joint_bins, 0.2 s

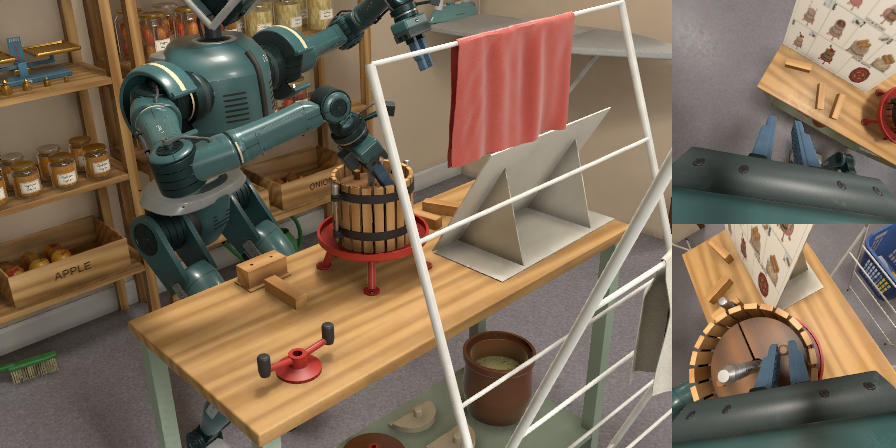R joints 82 41 -72 103 -95 72 4, 516 -84 210, 29 45 -85, 84 -55 0, 13. L joints 80 95 -45 122 -82 97 29, 357 411 322, 43 0 -90, -1 -100 0, 23. Torso joints 319. Base. Camera 1204 -1293 768, -51 75 -42, 84 54 -5

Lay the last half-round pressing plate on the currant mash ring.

127 128 128 128 128 127 128 0 128 128 128 128 128 128 128 53 128 128 128 128
